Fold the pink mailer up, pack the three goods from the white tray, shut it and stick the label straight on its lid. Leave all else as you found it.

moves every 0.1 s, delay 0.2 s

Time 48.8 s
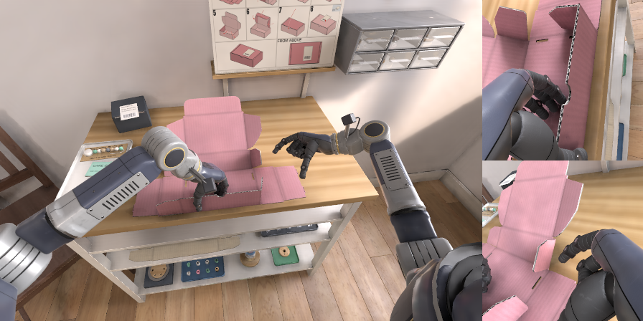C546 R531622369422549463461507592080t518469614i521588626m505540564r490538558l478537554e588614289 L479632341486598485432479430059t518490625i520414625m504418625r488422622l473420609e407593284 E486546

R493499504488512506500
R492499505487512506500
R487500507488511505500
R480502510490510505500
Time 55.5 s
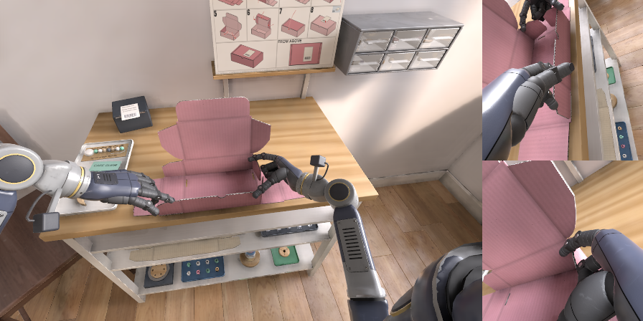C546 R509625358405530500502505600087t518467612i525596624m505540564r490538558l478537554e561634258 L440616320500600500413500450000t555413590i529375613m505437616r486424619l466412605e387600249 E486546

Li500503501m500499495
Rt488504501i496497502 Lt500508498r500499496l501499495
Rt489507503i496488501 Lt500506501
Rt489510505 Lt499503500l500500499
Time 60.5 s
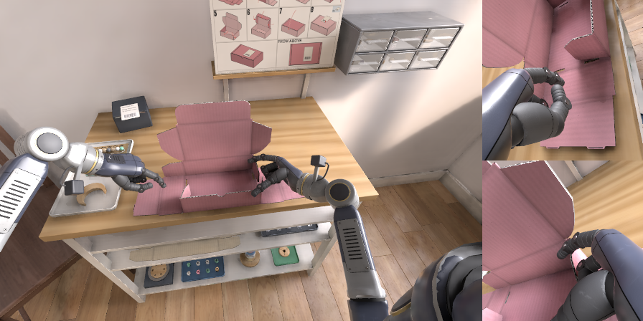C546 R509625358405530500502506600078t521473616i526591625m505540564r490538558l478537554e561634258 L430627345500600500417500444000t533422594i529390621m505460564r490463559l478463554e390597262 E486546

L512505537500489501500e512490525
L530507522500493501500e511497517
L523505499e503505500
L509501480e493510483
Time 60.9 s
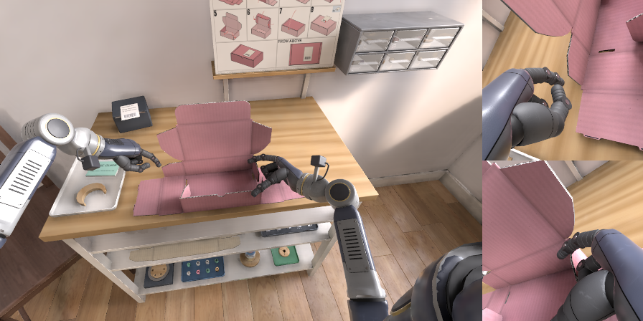C546 R509625357405530500502506600078t521473616i526591625m505540564r490538558l478537554e561634258 L427627361500600499431500428000t533422594i529390621m505460564r490463559l478463554e394592271 E486546

L506498472e491511478
L514498472e494511481
L524498479i500501501e498508489
L531498486i501501501e502505498
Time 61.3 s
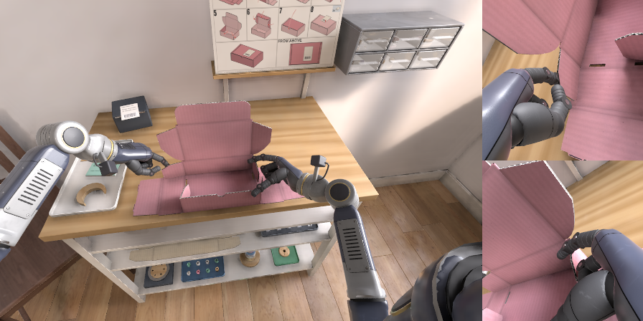C546 R509625357405530500502506600078t521473616i526591625m505540564r490538558l478537554e561634258 L434628355500600500433500426000t533422594i528390621m505460564r490463559l478463554e393596267 E486546

L532499496e506502507
L531501505i502499500e509499514
L526502512i502498499e510497517
L518501515e510496516
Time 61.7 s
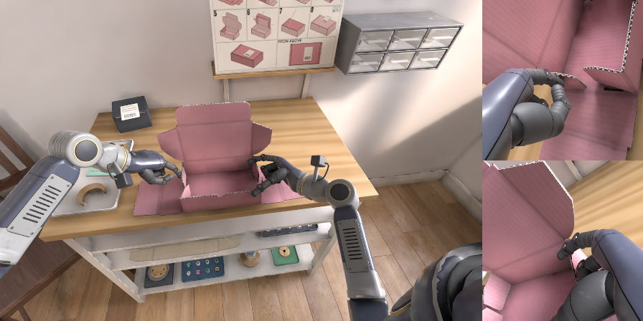C546 R509625357405530500502506600077t521473616i526590625m505540564r490538558l478537554e561634258 L445627349500600500433500426000t533422594i528392622m505460564r490463559l478463554e394598266 E486546

L511501513e507497511
L506501509i500497499
L502501505i500497499
L499500501
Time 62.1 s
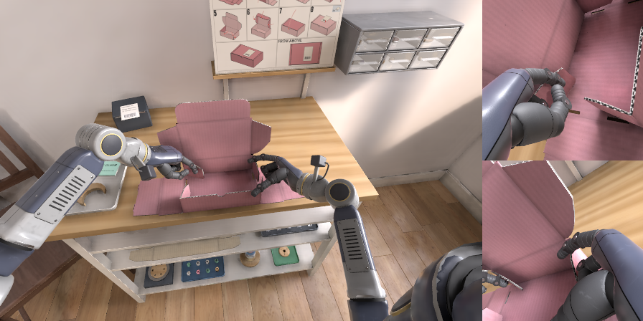C546 R509625357405530500502506600078t521473616i526592625m505540564r490538558l478537554e561634258 L454627354500600499433499426000t533422594i530391622m505460564r490463559l478463554e398596273 E486546

L491499491
L480499482i499499499
L468500485
L461500493500501500500i499500500e487500481
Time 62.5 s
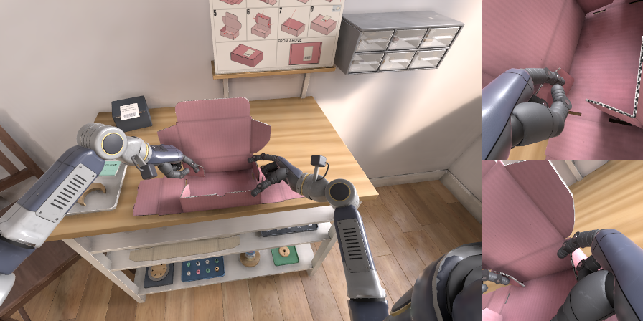C546 R508625357405530500501506600078t521473616i526592625m505540564r490538558l478537554e561634258 L453627353500600500433500426000t533422594i530389621m505460564r490463559l478463554e397597272 E486546

L465499494499507501500i500501501e489494489
L473498491498514502500
L477497490497517503500
L477496490497518503500
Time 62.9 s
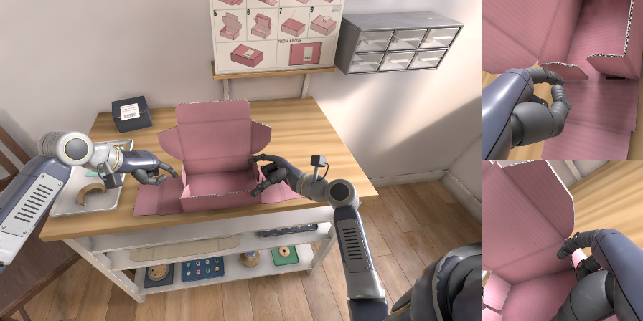C546 R509625357405530500502506600078t521473616i526592625m505540564r490538558l478537554e561634258 L438627348499600500429499429000t533422594i529389621m505460564r490463559l478463554e392597264 E486546

L476496489498518503500
L473498486498517504500
L467501480497511505500e489491490
L463503476496505506500e487493482
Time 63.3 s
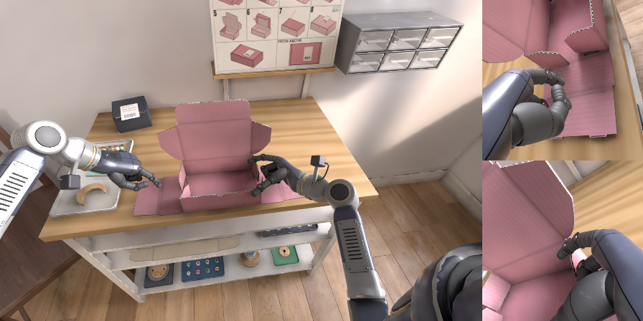C546 R509625357405530500502506600078t521473616i526591625m505540564r490538558l478537554e561634258 L427625343494600497413494451000t533422594i529390622m505460564r490463559l478463554e389593263 E486546

L470511478495502508500e491497485
L480517485495501511500
L490512493497500508500
hold
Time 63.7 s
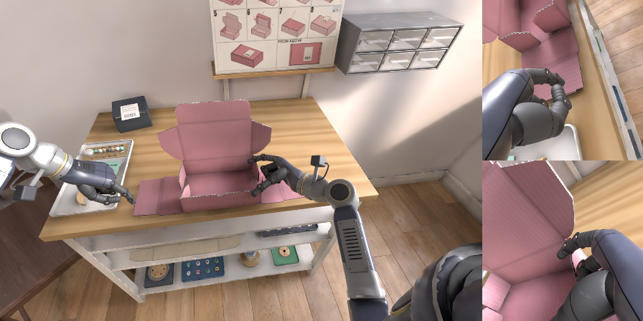C546 R509625358405530500502506600078t521473616i526591625m505540564r490538558l478537554e561634258 L412627333485599493409483462000t533422594i529390622m505460564r490463559l478463554e385591257 E486546

hold
hold
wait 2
L501500501
hold
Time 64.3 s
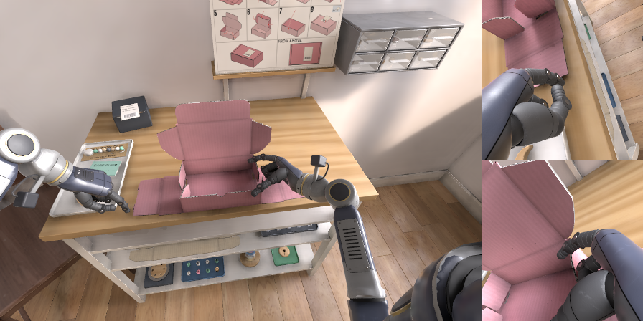C546 R509625357405530500502506600078t521473616i526591625m505540564r490538558l478537554e561634258 L409630331478597491411476462000t533422594i529390622m505460564r490463559l478463554e384591256 E486546

hold
R498511500 L502506500
R498511498 L503511500
L507508501
L510503502
L507505501501501497500
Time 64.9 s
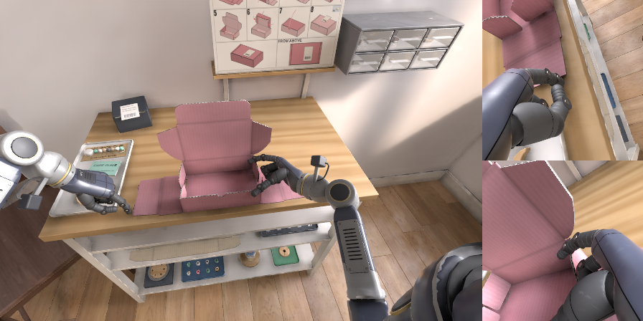C546 R509625357405530500502506600077t521473616i526591625m505540564r490538558l478537554e560635257 L410632331478597491411476462000t533422594i529391622m505460564r490463559l478463554e385592256 E486546

L503507500502501493500i500497499
R498511501 L500509499504500489500i501496498
L499511499506500486500i501495498
L499512499506500484500i502493497
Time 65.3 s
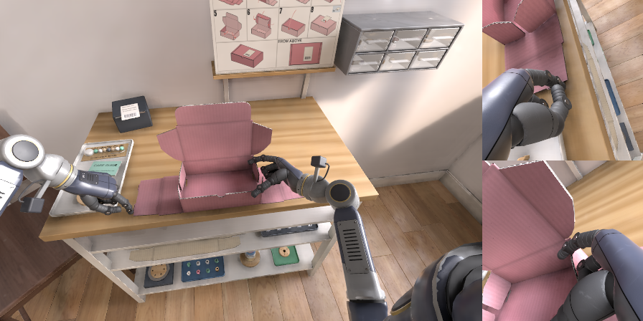C546 R509625357405530500502506600077t521473616i525591625m505540564r490538558l478537554e561635257 L412634331486599494409485462000t533422594i527397624m505460564r490463559l478463554e386596253 E486546

L500512500506500484500i502492497e507517487
L501512500507500484500i502491497e507515489
L502511500507501484500i502490497
L503508501506501485500i503489496
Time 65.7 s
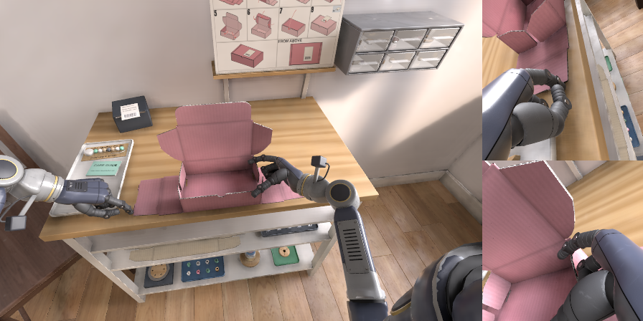C546 R509625357405530500502506600077t521473616i525591625m505540564r490538558l478537554e561635257 L412637331508600503408509461000t533422594i528397623m505460564r490463559l478463554e388602249 E486546

L505505501506500486500i503488496
L506502501505500487500i503487495
L508499502504501489500
L510498502504501492500i503485494
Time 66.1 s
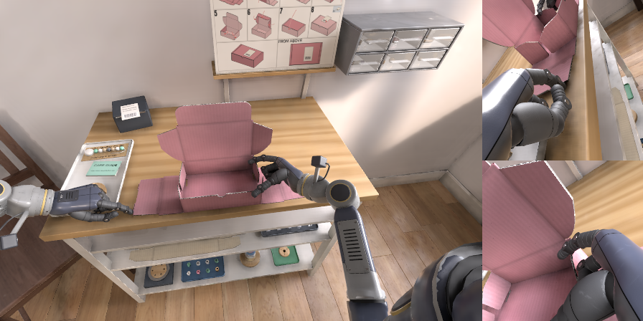C546 R509625357405530500502506600077t521473616i525591625m505540564r490538558l478537554e561635257 L412640331531594513413534463000t533422594i528397623m505460564r490463559l478463554e392608246 E486546

L512498502503501494500
R498511500500500500500 L513498502501501496500i503484493
L508497502501500497500i502492496
L505499501i501493496
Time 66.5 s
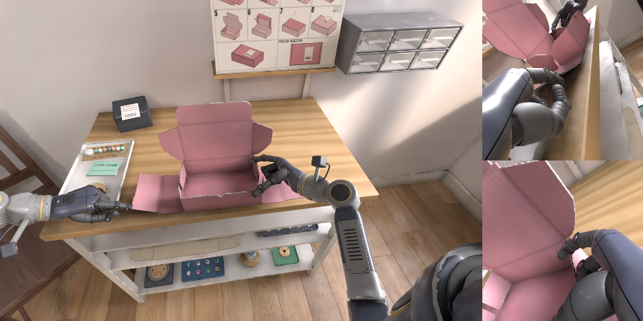C546 R509625357405530500501506600078t520473616i526592625m505540564r490538558l478537554e561635257 L415639332544588519419548466000t533422594i530386620m505460564r490463559l478463554e395611246 E486546

R499511501 L503500501
Li500498499
Li500501500
L502499502499500502500i499502502
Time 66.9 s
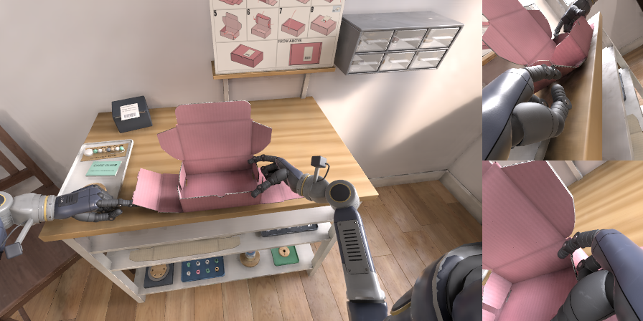C546 R509625357405530500502506600078t520473616i526593625m505540564r490538558l478537554e561635257 L417639332547586519420551467000t533422594i531378616m505460564r490463559l478463554e396612246 E486546

L506494509497500506500i499503502
L512488518496500510500i499504502
L519483524495502513500i499507503e490479524
L524480527495504515500i499506502e491472532
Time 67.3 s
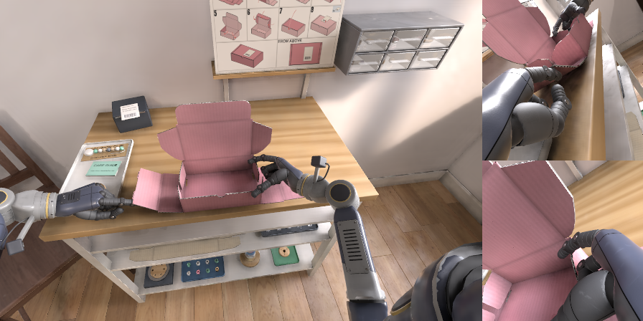C546 R509625357405530500502506600079t520473616i526593625m505540564r490538558l478537554e561635257 L418638334543588518418547466000t533422594i530381618m505460564r490463559l478463554e395611247 E486546

L523476527496506515500i499504502
L520473524497508514500i499503501
L521471518499509513500
L525470513502510511500
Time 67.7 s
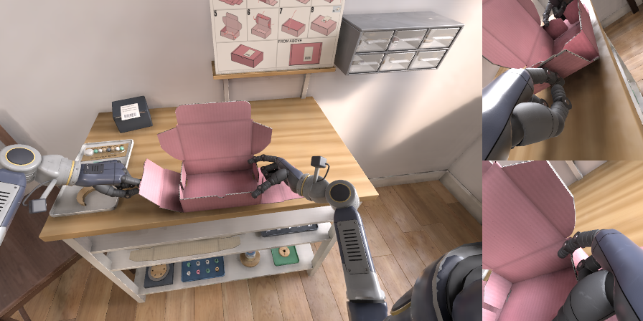C546 R509625357405530500502506600080t520472615i526593625m505540564r490538558l478537554e560635257 L426629345524597509409526469000t533422594i529390621m505460564r490463559l478463554e392600261 E486546

L527474509503508509500
L525481506503505506500i500498499e503485513
L515490503502502503500i500497499
L505497501i500496499
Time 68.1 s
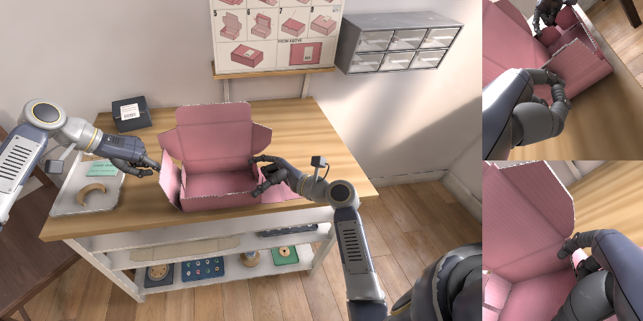C546 R509625357405530500502507600078t520472616i526592625m505540564r490538558l478537554e560635257 L436617351508599508402509482000t533422594i528393622m505460564r490463559l478463554e393588274 E486546

Li500496499
hold
Li500496498
Li500499499
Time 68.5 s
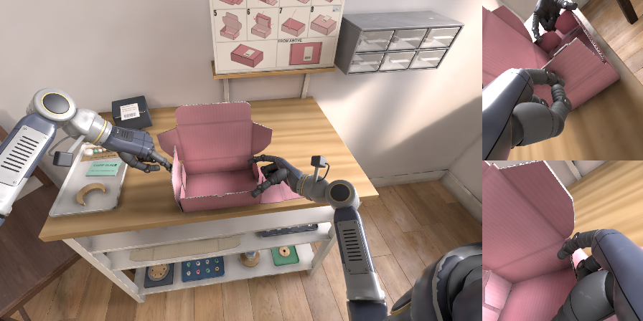C546 R509625357405530500502507600078t520473616i526591625m505540564r490538558l478537554e560635257 L440614352505599509402506484000t533422594i528392622m505460564r490463559l478463554e394585275 E486546

Lt500507508i500499500m500501504
Lt497527524i498501502m500501522r500499501
Lt490564532i496505503m500474552l501500501
Lt487574522i496503502m501441555r500498505l501500502
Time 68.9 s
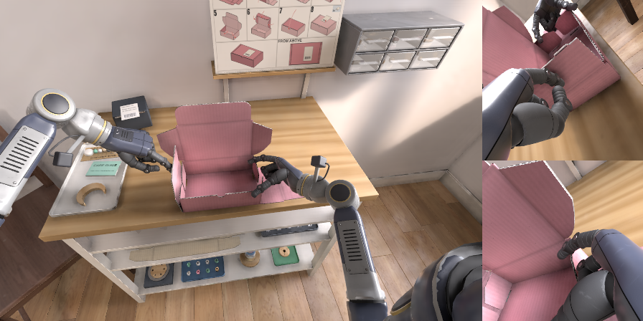C546 R509625357405530500502507600078t520473616i526591625m505540564r490538558l478537554e560635257 L439614352505599510402507484000t533430604i528392623m505462571r490463559l478463554e394586275 E486546

Lt486558506m501442535r500499504l501499504
Lt490535496m501462509
Li499498499m500481499r500500502
Lm500488499
